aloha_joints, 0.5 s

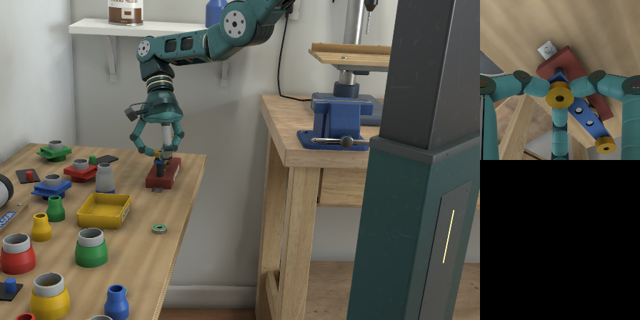R joints -11 32 45 23 -110 36, 470 115 70, 1 1 -100, 92 -40 1, 24, tips 0 -21 135, 18 10 135, -16 9 135. Torso joints 828. Base. Camera -501 880 501, 65 -69 -33, -72 -70 6
[-0.186, 0.565, 0.785, 0.400, -1.919, 0.624, 0.16, 0.000, -0.021, 0.135, 0.018, 0.010, 0.135, -0.016, 0.009, 0.135, 0.828, 0.000, 0.000, 0.000]

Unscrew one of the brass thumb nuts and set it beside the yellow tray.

[-0.362, 0.600, 0.723, -0.284, -1.955, -0.441, 0.06, 0.000, -0.014, 0.131, 0.008, 0.005, 0.129, -0.007, 0.004, 0.130, 0.828, 0.000, 0.000, 0.000]
